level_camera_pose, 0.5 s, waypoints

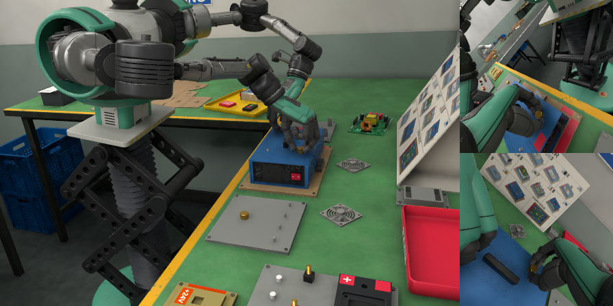R 140 401 909, 0 100 -1, 97 0 -23, 13, tips 15 31 124, 24 58 126, 6 60 126, -10 40 66, -22 39 60. L 112 403 1066, 1 100 1, 74 -2 67, 13, tips 15 -33 125, 24 -61 126, 6 -60 126, -10 -40 65, -21 -39 59. Base. Camera 492, -3 41 91, 100 8 0
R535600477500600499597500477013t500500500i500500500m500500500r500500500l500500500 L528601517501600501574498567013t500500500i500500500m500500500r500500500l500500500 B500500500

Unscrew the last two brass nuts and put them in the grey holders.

R535600477500600499577501564000t502526491i497488494m499487494r500500495l501501497 L528601517501600501491499600000t503476490i498514495m499513494r500500495l501499495
